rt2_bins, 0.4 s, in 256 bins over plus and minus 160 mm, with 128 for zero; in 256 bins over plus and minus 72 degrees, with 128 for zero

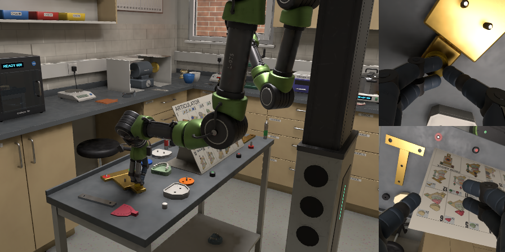R 380 -463 334, 0 0 -100, -41 91 0, 48, tips 0 -34 146, 12 32 147, -12 32 147. L 466 164 43, 0 2 -100, 23 -97 -2, 0, tips 0 10 144, 12 -8 143, -12 -8 143. Base. Camera -287 1003 590, 52 -80 -29, -83 -55 2

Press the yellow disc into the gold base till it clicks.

0 128 128 128 128 128 128 156 128 128 128 128 128 128 128 128 128 128 128 128 128 128 128 239 128 132 130 128 126 129 128 125 130 128 128 128
